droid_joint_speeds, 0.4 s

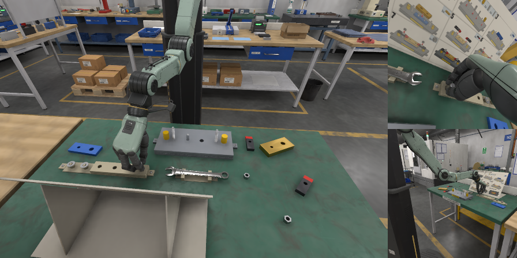R joints 41 31 63 -2 -57 4, 626 -454 897, 0 0 -100, 71 -70 0, 7, tips 19 41 149, 31 65 151, 8 68 150, -13 49 73. Torso joints 754. Base. Camera 1065 -453 1367, -71 32 -62, 41 91 0

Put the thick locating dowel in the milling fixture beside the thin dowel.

[-0.09, -0.17, 0.54, -0.05, -0.38, 0.08, 1.00, 0.002, 0.003, -0.002, 0.000, 0.000, 0.000, 0.000, -0.004, -0.001, 0.000, 0.002, -0.002, 0.000, 0.000, 0.000, 0.000]
